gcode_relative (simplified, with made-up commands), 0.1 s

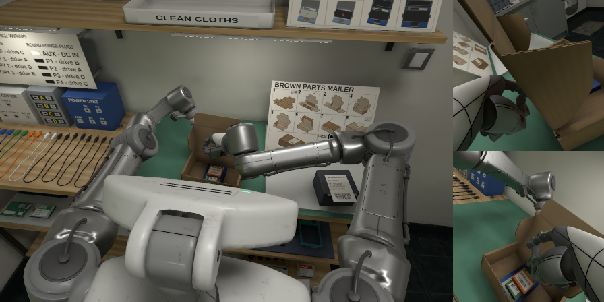R 565 63 1008, -3 21 -98, 93 37 5, 0, tips 27 85 102, 31 118 131, 5 44 70, -10 41 63. L 745 129 889, -18 5 -98, 10 99 4, 0, tips 27 -85 102, 31 -119 131, 5 -43 71, -10 -41 63. Base. Camera -44 -56 1661, 71 9 -70, 12 -99 0

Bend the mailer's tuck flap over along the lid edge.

T1 G91 G1 X-4.3 Y-5.2 Z6.7 A2.9 B-1.6 C-2.4 S0.0
T2 G91 G1 X-0.1 Y0.3 Z-0.1 A-0.1 B-0.2 C-0.2 S0.0
